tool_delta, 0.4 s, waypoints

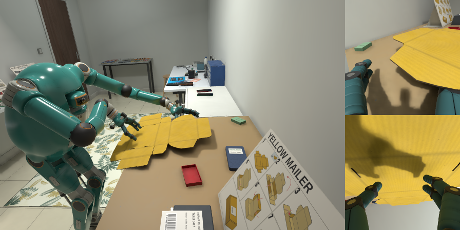R -240 514 981, 66 75 2, 5 -7 100, 88, tips 0 -53 146, 12 52 147, -12 51 147. L 67 528 1138, 65 31 -69, -75 16 -64, 126, tips 0 74 145, 12 -73 146, -12 -73 146. Base. Camera 1357, -3 39 92, 100 7 0

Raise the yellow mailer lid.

R483497545498483500501t500500500i500501500m500501500 L500500500t500500500i500500500m500500500 B500500500
